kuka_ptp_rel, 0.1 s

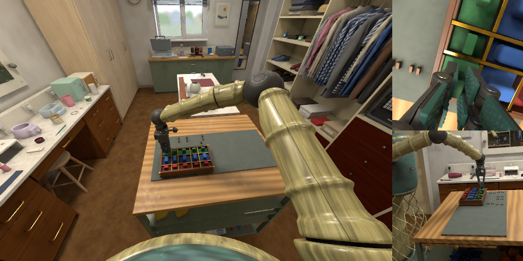R joints 107 -3 59 85 112 62 -25, 699 244 96, 0 -1 -100, -98 -22 0, 11. Torso joints 720. Base. Camera 135 8 719, 77 7 -63, 9 -100 0

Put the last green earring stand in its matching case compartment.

PTP_REL {A1 -0.30, A2 -0.13, A3 -0.20, A4 -0.12, A5 -0.21, A6 -0.23, A7 0.08}
GRIP(0.3)
